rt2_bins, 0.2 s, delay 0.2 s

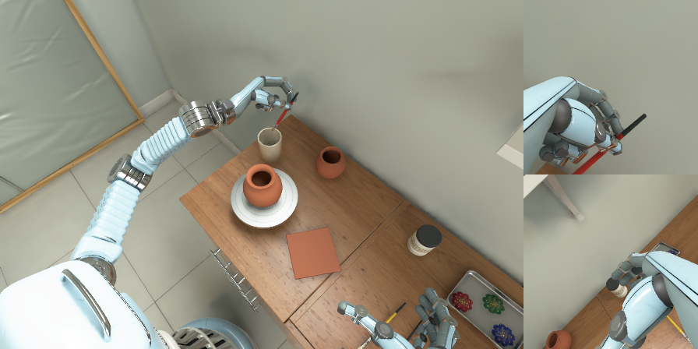R 476 -230 1220, 34 88 -34, 77 -47 -43, 108, tips 16 10 120, 25 170 118, 7 170 118, -12 171 113, -28 167 91. L 714 229 1128, 45 -74 -50, -88 -47 -8, 4, tips 16 -82 126, 26 -101 127, 7 -102 127, -10 -63 64, -21 -61 57. Camera 315 -187 1720, 29 43 -85, 75 -66 -8

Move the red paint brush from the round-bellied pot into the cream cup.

0 128 128 128 128 128 128 0 128 128 128 128 128 128 128 128 128 128 128 128 128 128 128 128 128 127 128 128 128 254 128 128 128 128 128 128 128 128 128 128 128 128 128 128 128
